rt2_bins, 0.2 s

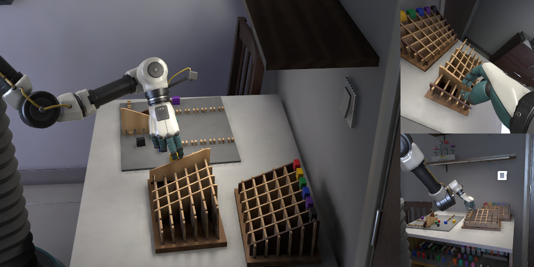R 425 -559 139, 17 -4 -98, -50 -87 -5, 16, tips 15 31 124, 24 63 126, 7 62 125, -10 41 66, -21 39 59. Base. Camera -383 -1709 1067, 52 67 -53, 79 -62 -1

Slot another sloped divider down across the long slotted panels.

0 128 128 124 128 128 128 213 128 128 128 128 128 128 128 128 128 128 128 128 128 128 128 128 128 128
